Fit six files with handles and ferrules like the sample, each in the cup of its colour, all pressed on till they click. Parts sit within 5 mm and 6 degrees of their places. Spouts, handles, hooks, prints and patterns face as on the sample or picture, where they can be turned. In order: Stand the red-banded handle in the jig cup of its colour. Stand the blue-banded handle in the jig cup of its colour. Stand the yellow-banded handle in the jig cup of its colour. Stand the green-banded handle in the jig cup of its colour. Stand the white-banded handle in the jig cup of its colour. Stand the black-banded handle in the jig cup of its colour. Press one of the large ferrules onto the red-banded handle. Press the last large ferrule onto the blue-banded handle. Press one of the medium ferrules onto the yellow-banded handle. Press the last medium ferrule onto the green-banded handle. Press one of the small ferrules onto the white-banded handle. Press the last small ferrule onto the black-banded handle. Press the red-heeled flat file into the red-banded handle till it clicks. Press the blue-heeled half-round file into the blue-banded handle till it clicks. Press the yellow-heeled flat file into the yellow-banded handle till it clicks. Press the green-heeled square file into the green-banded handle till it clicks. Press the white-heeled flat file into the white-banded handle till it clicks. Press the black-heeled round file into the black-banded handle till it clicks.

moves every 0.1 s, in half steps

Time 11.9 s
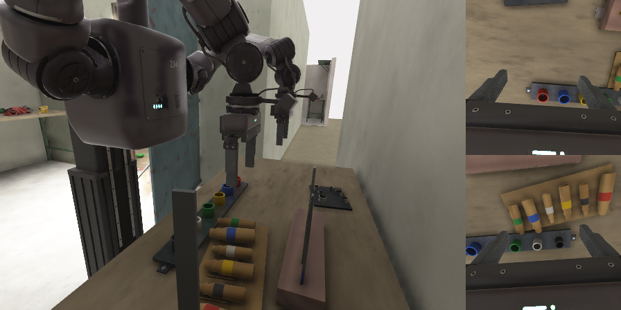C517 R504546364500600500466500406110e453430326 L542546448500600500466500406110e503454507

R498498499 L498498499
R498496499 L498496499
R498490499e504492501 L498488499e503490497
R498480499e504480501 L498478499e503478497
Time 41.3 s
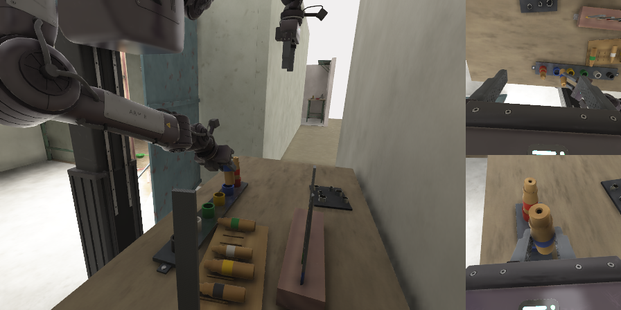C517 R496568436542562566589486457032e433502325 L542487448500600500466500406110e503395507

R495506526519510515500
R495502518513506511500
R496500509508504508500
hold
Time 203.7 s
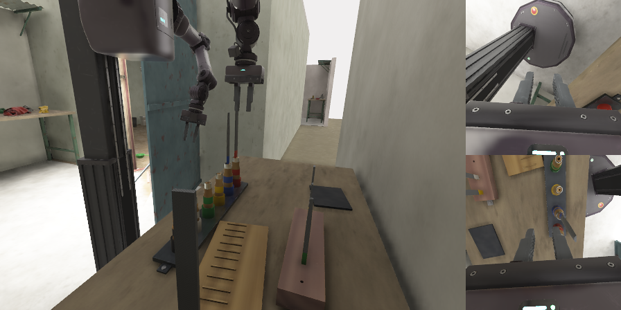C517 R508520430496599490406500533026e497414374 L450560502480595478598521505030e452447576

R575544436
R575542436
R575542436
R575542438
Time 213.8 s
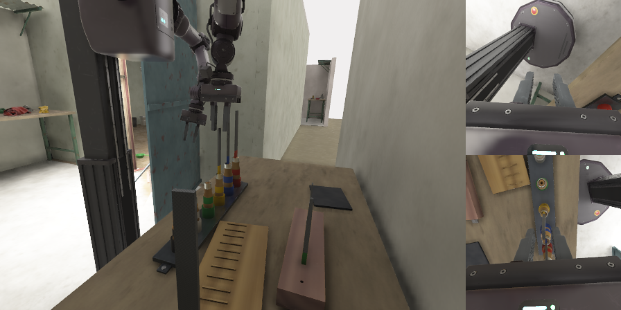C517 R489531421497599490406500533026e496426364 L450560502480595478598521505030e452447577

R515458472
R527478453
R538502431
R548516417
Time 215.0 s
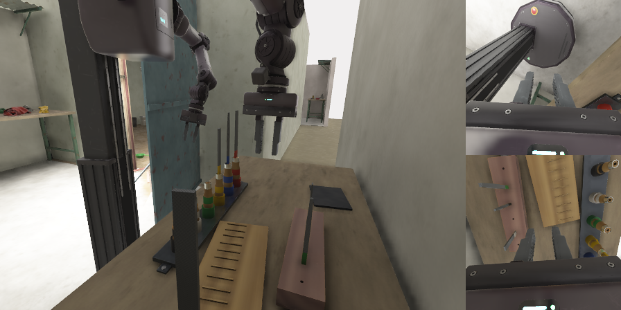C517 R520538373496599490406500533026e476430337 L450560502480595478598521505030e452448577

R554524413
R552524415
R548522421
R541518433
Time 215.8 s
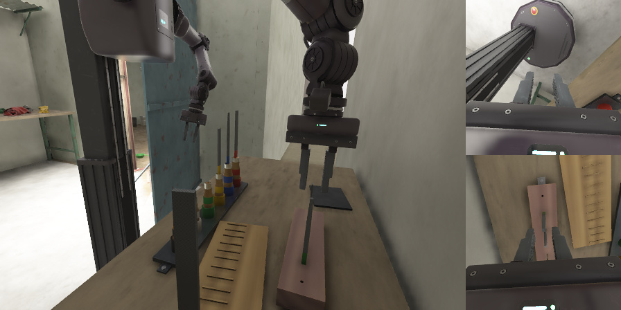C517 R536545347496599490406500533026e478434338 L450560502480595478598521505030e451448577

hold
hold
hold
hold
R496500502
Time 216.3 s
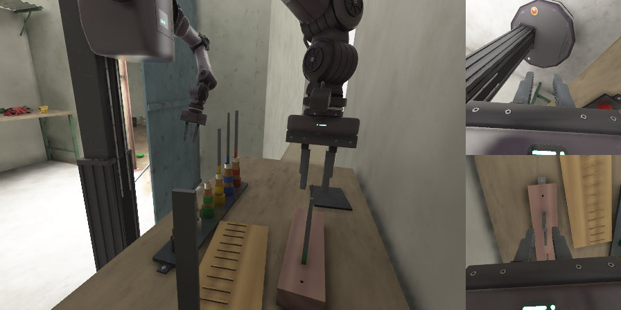C517 R536545347497599490406500533026e479434338 L450560502480595478598521505030e451448577

hold
hold
R498498502
hold
hold
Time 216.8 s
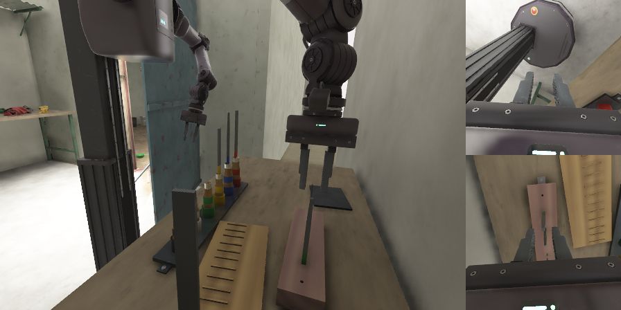C517 R536545347497599490406500533026e479434338 L450560502480595478598521505030e451448577

R498512500e504516504 Le502502498
R498524500e504526506
R496532498e508526508
R498532500e510524510
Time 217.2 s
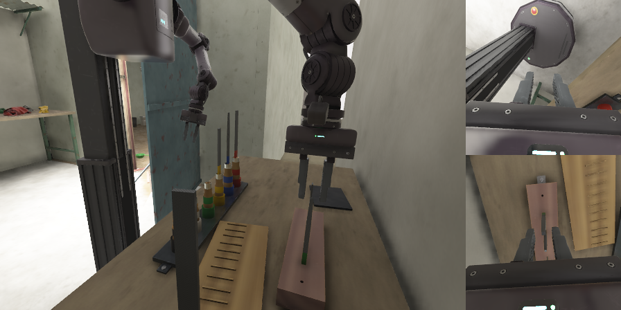C517 R536551347496599490406500533026e479438339 L450560502480595478598521505030e451448577

R496528500
R498520500
R498512500
R498506500
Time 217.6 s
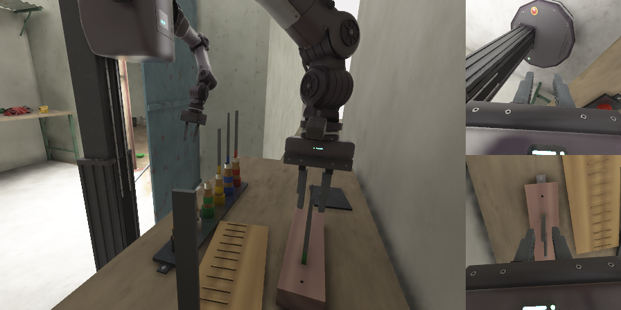C517 R536555347497599490406500533026e480441340 L450560502480595478598521505030e451448577

hold
hold
R498498500500502500474
hold
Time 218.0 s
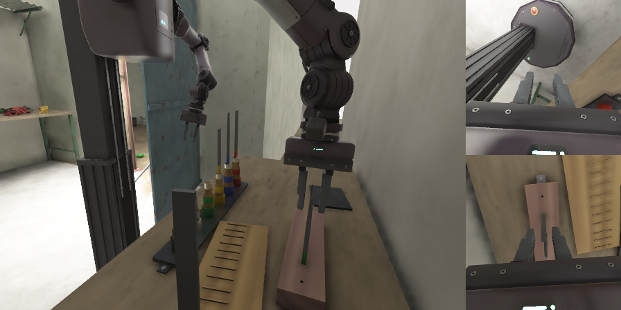C517 R536555347496599490406500534026e480442340 L450560502480595478598521505030e451448577

hold
hold
hold
hold
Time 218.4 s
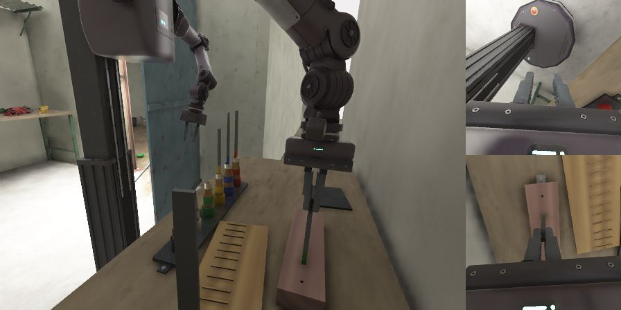C517 R536555347496599490406500534006e480442340 L450560502480595478598521505030e451448577

hold
hold
R496488500
R496474500
R498454502
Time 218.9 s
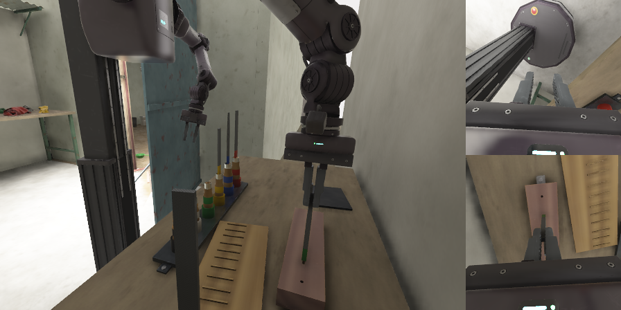C517 R536553347496599490406500534006e479440340 L450560502480595478598521505030e451448577

R496440502
R488438510
R478446520
R463456535
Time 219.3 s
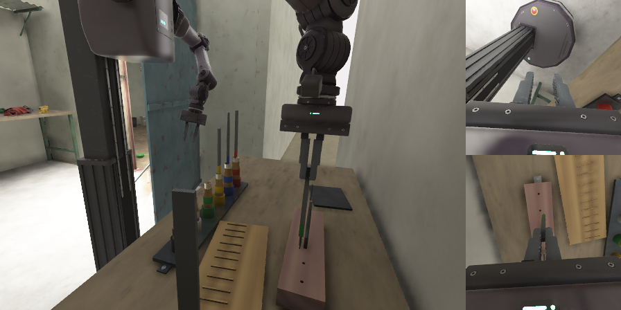C517 R533540350497599490406500534006e475434336 L450560502480595478598521505030e451448577

R451466551
R439474563
R430478571
R426480572
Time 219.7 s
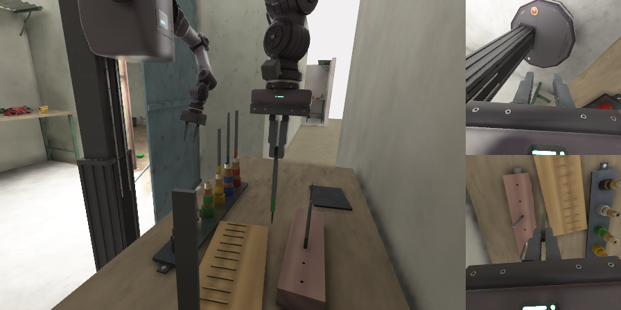C517 R519534364497599490406500534006e470432332 L450560502480595478598521505030e451448577

R426482572e496492498
R428482572
R428482572
R428482572
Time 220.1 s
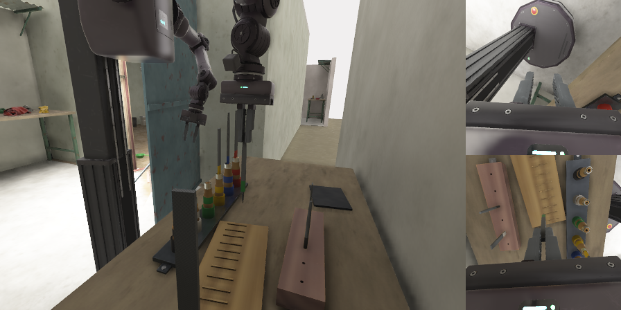C517 R506531378497599490406500534006e469431331 L450560502480595478598521505030e451448577

R428482572
R426482570e531484525
R428482570e541470535
R439484563
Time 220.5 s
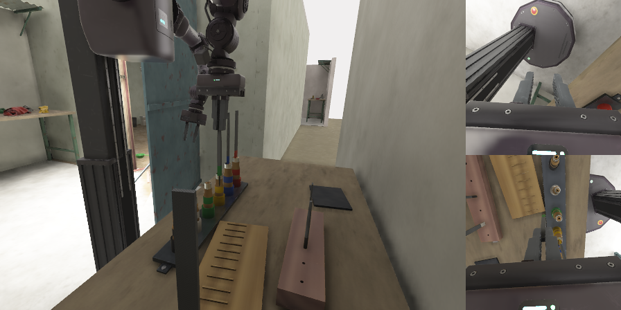C517 R489527396497599490406500534006e476427337 L450560502480595478598521505030e451448577

R447486551
R463490535e527492531
R476494519e518486522
R488496508
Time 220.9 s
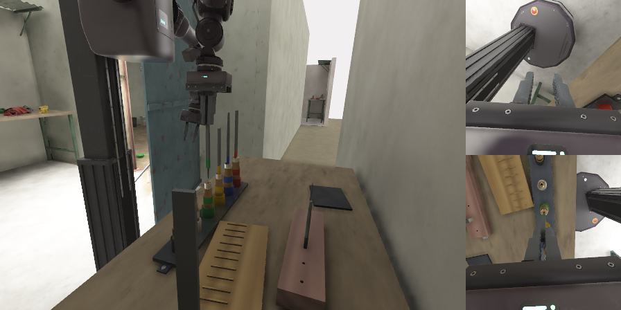C517 R482525403496599490406500534006e482425343 L450560502480595478598521505030e451448577

R496498500
hold
hold
hold
hold
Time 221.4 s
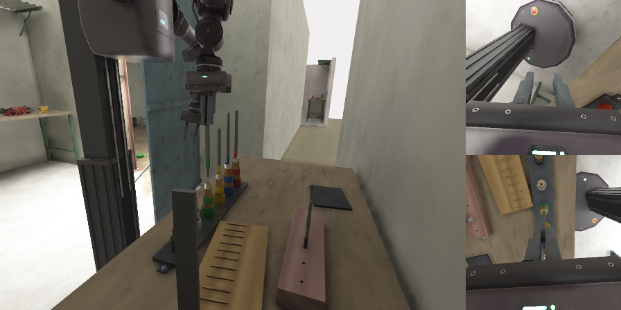C517 R482525403496599490406500534006e482425343 L450560502480595478598521505030e451448577

R498508498
R498516496
R498520498
R498518498
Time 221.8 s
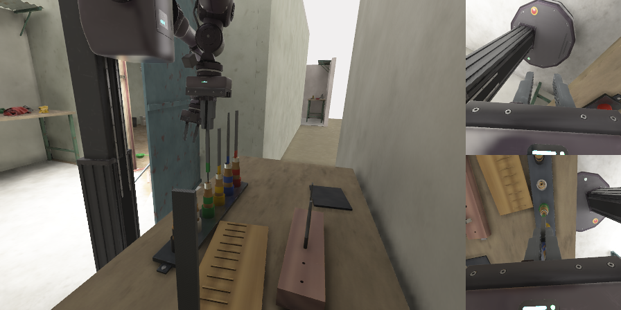C517 R482529403496599490406500534006e483427344 L450560502480595478598521505030e451448577

R498522498
R498526498
R498528500
R496530500
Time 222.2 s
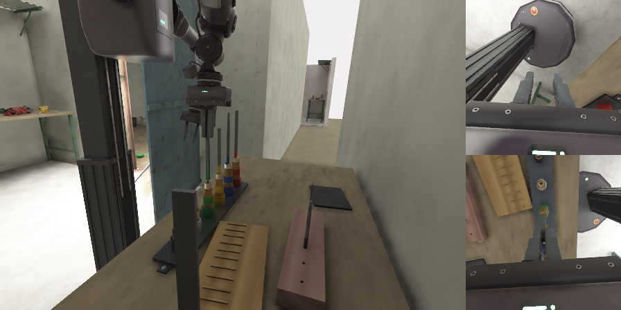C517 R482535403496599490406500534006e484430345 L450560502480595478598521505030e451448577

R498528498
R498524498
R498526498
R498530498
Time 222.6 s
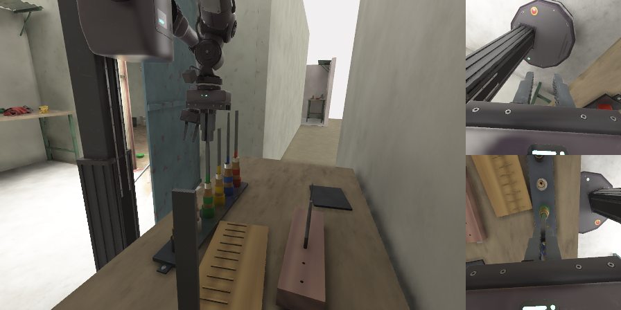C517 R482536403497599489406501534006e485432345 L449560502481595478598521505030e451448577

hold
R498530496502500500500
R498520494
R496508494
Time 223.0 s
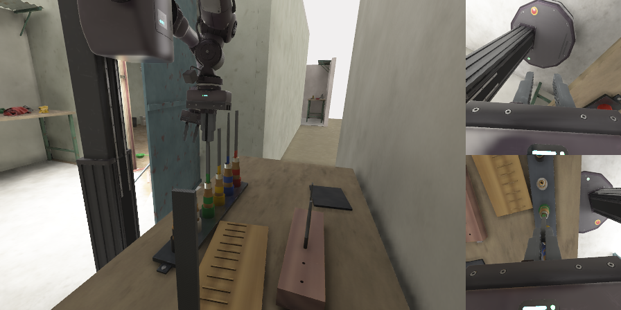C517 R482536403497599490406500534006e485432345 L449560502480595478598521505030e452448577

R496494496
R496480498
R496472500
R494476500
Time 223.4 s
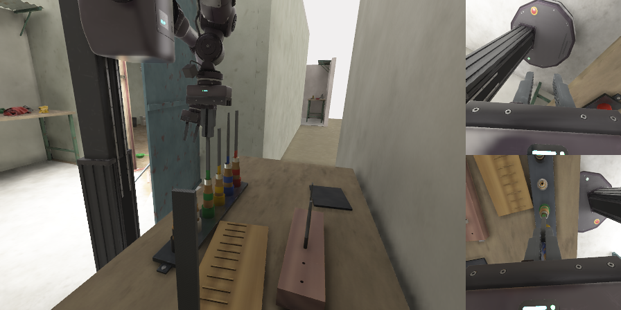C517 R482533402497599490406500534006e484431344 L450560502480595478598521505030e451448577

hold
hold
R500498498
hold
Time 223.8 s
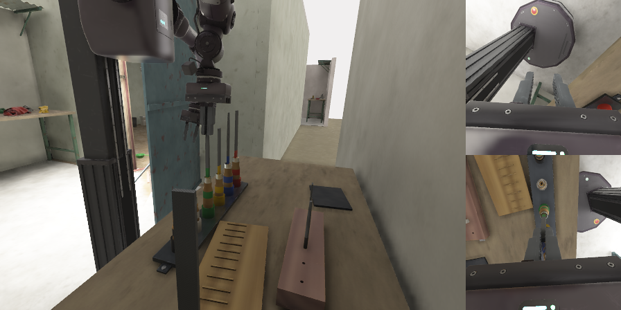C517 R482532402497599490406500534006e483430344 L450560502480595478598521505030e451448577

hold
hold
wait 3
R498506498
R498512498e504502504
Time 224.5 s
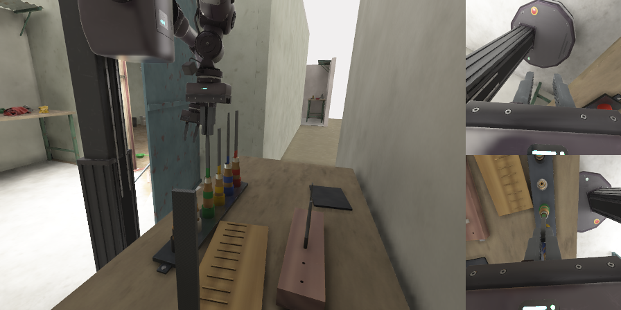C517 R482532402497599490406500534006e483430344 L450560502480595478598521505030e451448577

R496516498e506506508
R496516498e506510508
R496512498e502508502
R498508498500500500520
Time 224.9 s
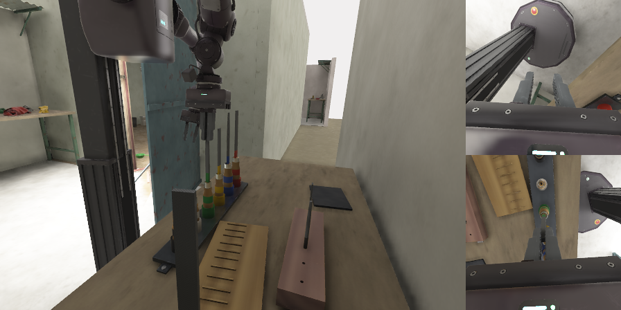C517 R482536402497599490406500534006e484431345 L450560502480595478598521505030e451448577

R498506498
hold
hold
hold
